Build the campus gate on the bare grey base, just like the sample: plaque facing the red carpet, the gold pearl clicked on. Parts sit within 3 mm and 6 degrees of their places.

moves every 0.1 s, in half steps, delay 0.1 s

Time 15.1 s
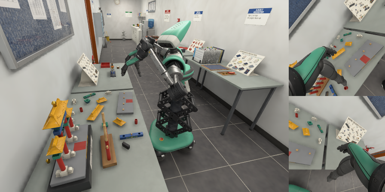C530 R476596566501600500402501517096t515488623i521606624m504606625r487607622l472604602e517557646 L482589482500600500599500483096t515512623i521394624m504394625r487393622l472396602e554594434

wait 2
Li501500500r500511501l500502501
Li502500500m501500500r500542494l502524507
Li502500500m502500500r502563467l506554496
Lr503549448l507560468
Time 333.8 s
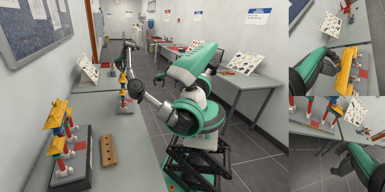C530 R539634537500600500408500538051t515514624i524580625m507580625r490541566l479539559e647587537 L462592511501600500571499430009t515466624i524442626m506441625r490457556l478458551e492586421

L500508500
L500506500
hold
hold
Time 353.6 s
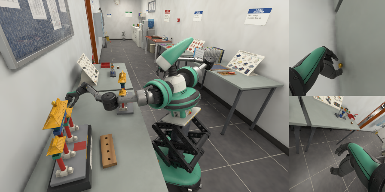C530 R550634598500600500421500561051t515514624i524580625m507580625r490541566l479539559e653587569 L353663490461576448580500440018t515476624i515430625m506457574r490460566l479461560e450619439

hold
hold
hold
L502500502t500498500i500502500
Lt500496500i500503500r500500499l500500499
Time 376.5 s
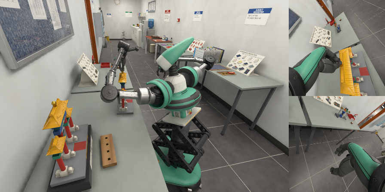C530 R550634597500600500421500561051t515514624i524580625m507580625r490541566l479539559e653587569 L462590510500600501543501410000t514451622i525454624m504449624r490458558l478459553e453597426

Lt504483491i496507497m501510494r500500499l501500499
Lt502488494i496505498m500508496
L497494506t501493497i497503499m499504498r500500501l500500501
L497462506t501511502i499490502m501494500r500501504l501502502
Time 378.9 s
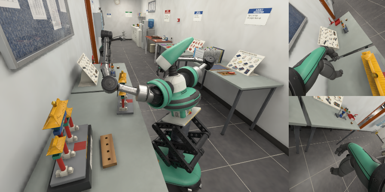C530 R550634598500600500421500561051t515514624i524580625m507580625r490541566l479539559e654587569 L434575518500600499543499410040t515481624i524426625m506425625r490460566l478461559e451590441

done
